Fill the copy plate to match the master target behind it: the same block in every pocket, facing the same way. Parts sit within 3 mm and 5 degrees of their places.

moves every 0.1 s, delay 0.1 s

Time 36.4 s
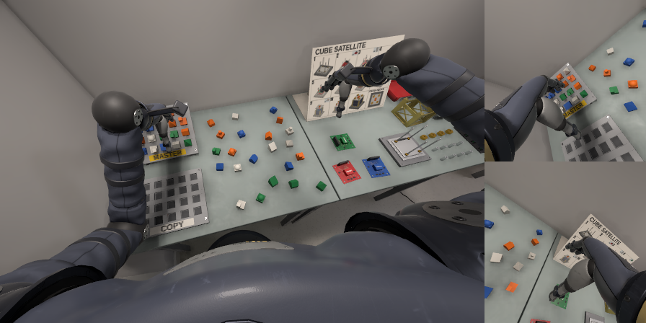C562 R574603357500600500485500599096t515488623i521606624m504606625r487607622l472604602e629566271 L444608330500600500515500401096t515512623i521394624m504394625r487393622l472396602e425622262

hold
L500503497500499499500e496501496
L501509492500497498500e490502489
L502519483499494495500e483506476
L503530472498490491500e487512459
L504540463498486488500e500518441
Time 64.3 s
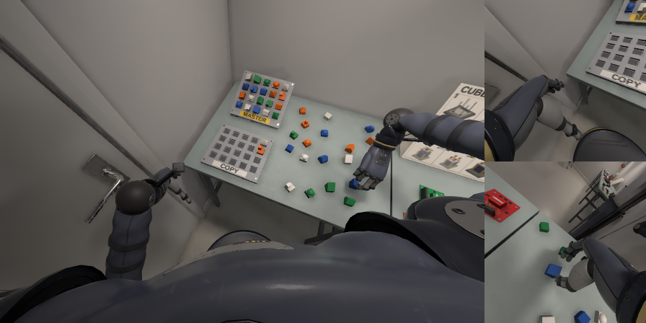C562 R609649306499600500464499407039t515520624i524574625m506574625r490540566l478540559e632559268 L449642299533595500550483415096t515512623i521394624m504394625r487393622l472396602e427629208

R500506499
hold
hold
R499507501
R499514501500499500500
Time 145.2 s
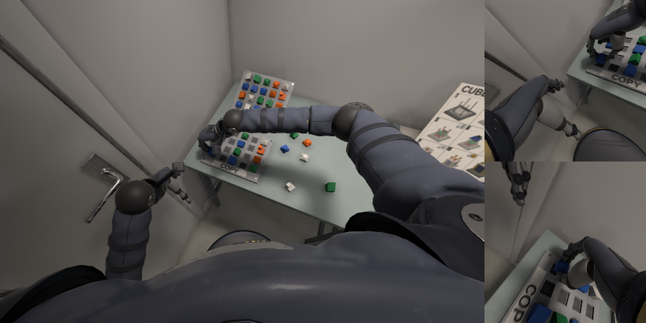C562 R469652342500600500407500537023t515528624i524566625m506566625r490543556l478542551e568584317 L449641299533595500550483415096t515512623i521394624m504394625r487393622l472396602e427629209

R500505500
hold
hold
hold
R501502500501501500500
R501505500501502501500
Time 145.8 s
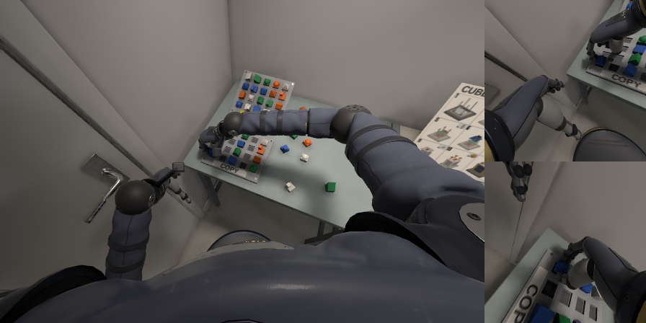C562 R469654343500600500407500537023t515528624i524566625m506566625r490543556l478542551e567586316 L449641299533595500550483415096t515512623i521394624m504394625r487393622l472396602e427629209

R501506500
R500505500
R500505500
R500505500t501512497i499494498m500494497
R499503500t500504499i500498499m500498499
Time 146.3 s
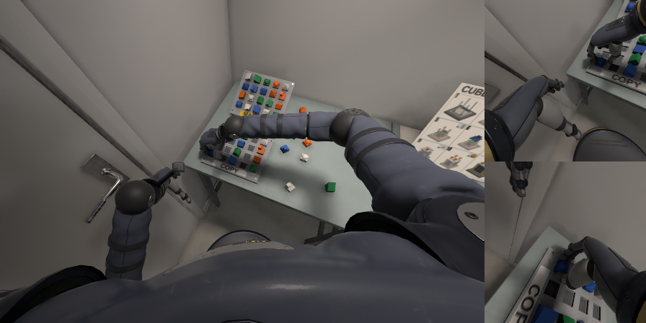C562 R469657343499600501408499539023t515528624i524566625m506566625r490543556l478542551e567588316 L449641299533595500550483415096t515512623i521394624m504394625r487393622l472396602e427629209

R499501501t500499500i500501500m500501500
Rt500498500i500502500m500502500
Rt500497500i500504500m500503500
Rt500497500m500503500
hold
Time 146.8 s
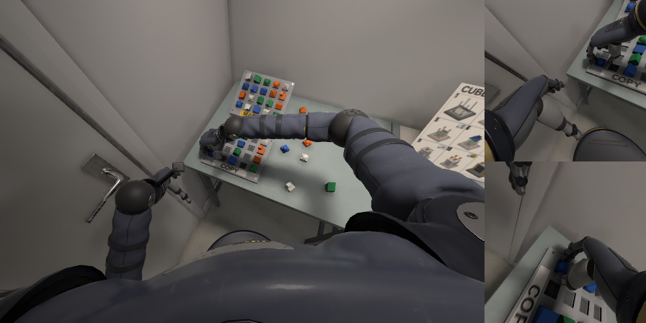C562 R469658343499600501408499539028t515525624i524568625m506568625r490543556l478542551e567588316 L449641299533595500550483415096t515512623i521394624m504394625r487393622l472396602e427629209

R500500500
R500495499t500498500
R500488499t500498500
R500479501m500501500r500500503l500499503
R501474500500501500500t500497500i500503500m500504500r500499504e505485506
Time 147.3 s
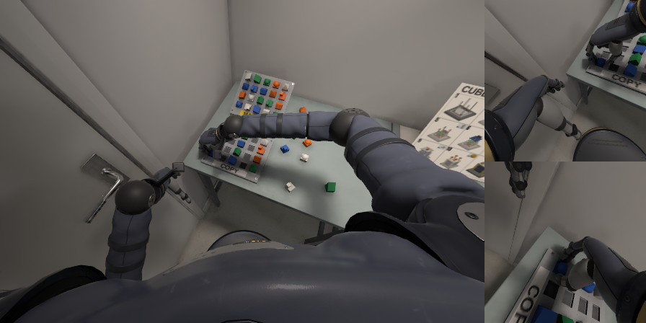C562 R469654343499600501408499539033t515523624i524571625m506570625r490543556l478541551e568586316 L449641299533595500550483415096t515512623i521394624m504394625r487393622l472396602e427629209

R508476500500502500500r500497504l501498506
R517481501500504500500r500498505l501499503
R533488503500509500500r500499505
R548493505500513500500l500500502
R560497506499515499500
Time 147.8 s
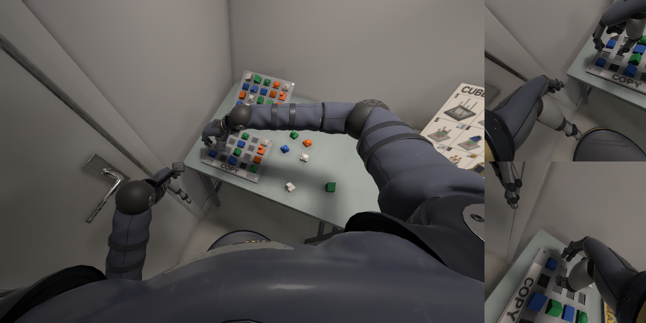C562 R480644344499600502412498548039t515520624i524574625m506574625r490540564l479540556e582582314 L449642299533594500550483415096t515512623i521394624m504394625r487393622l472396602e428629208

R567498507499517499500r500500502e553492477
R570500506499518500500l500500502e553490472
R570501506500518500500e550489469
R570501507500518499500e546487467
R569501507499518499500e540485467
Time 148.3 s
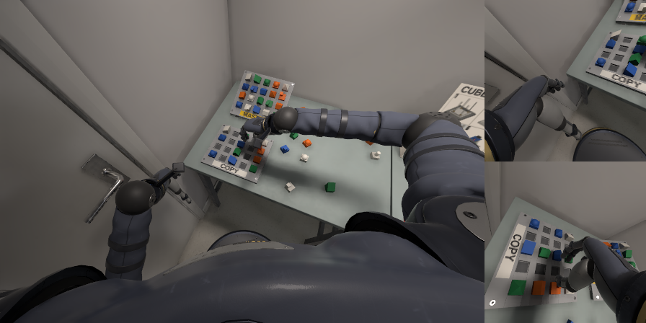C562 R517644346499600501433499574039t515520624i524574625m506574625r490540566l478539559e610576298 L449641299533594500550483415096t515512623i521394624m504394625r487393622l472396602e427629208

R563503506499517500500
R553505505500514500500
R537510503500510499500
R522513502500506499500
R510513502
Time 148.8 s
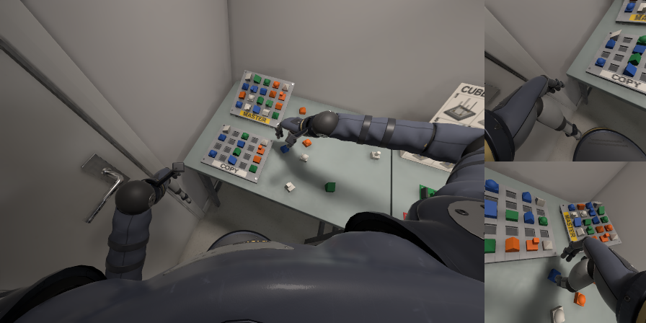C562 R545647349500600501454499589039t515520624i524574625m506574625r490540566l478539559e621572285 L449641299533595500550483415096t515512623i521394624m504394625r487393622l472396602e427629209

R503511501500501500500
R500506500
hold
hold
R499507500500499500500
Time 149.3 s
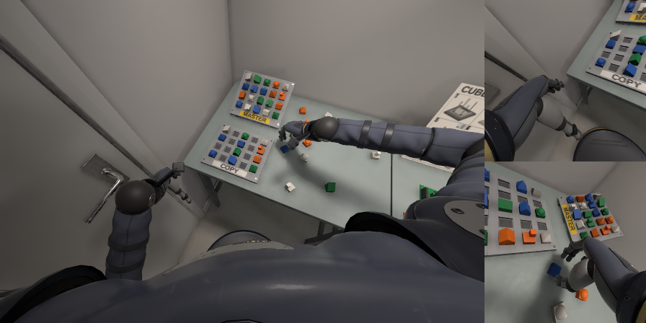C562 R547651349500600500456500590039t515520624i524574625m506574625r490540566l478539559e621573285 L449641299533595500550483415096t515512623i521394624m504394625r487393622l472396602e427629209

R499515500500498500500
R499518500
R499516500t500503500i500497500m500496500
R500512499t500507500i500493500m500493500
R500508500t500504500i500499500m500498500r500500499
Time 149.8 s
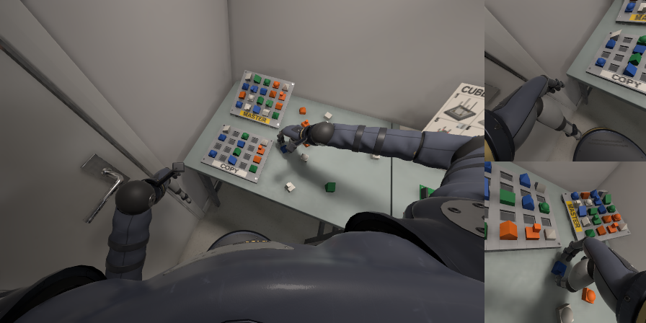C562 R547658349500600500454500589035t515522624i524572625m506572625r490540566l478539559e619577286 L449641299533595500550483415096t515512623i521394624m504394625r487393622l472396602e427629208

Rt500501500i500499500m500498500r499500500
Rt500503500i500496500m500495500
Ri500496500m500495500
Ri500496500m500496500
Ri500499500m500498499
